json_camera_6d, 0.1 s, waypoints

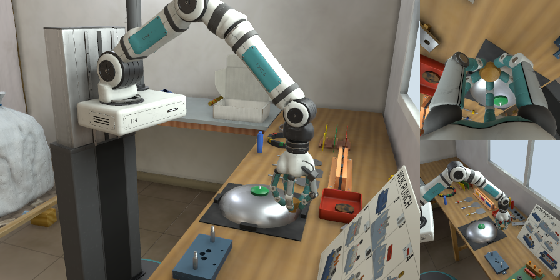R 227 170 1056, 0 95 30, -74 -21 64, 35, tips 0 -25 145, 24 -8 145, 15 21 145, -15 20 145, -24 -8 145. Base. Camera 578, 1 -95 -31
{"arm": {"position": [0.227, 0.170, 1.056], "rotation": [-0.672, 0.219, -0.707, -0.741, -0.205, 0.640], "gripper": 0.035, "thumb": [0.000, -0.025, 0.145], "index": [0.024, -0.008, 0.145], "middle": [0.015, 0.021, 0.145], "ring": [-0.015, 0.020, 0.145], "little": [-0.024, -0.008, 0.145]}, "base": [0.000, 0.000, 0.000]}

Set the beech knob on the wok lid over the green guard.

{"arm": {"position": [0.216, 0.138, 1.071], "rotation": [-0.679, 0.213, -0.703, -0.734, -0.215, 0.644], "gripper": 0.020, "thumb": [0.000, -0.003, 0.132], "index": [-0.008, 0.002, 0.123], "middle": [-0.005, -0.006, 0.123], "ring": [0.004, -0.006, 0.124], "little": [0.008, 0.003, 0.123]}, "base": [-0.001, 0.000, 0.000]}
